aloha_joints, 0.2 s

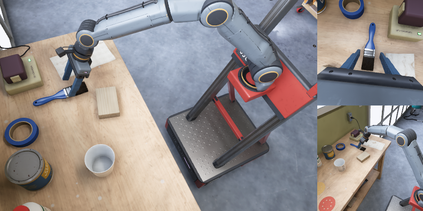R joints 22 41 72 16 43 -32, 848 -264 49, 45 1 -89, 1 -100 -1, 76. Torso joints 538. Camera 845 373 935, -29 -40 -87, -89 44 10
[0.388, 0.724, 1.264, 0.272, 0.744, -0.552, 0.60, 0.538]

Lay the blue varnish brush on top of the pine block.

[0.385, 0.722, 1.273, 0.266, 0.730, -0.568, 0.60, 0.538]
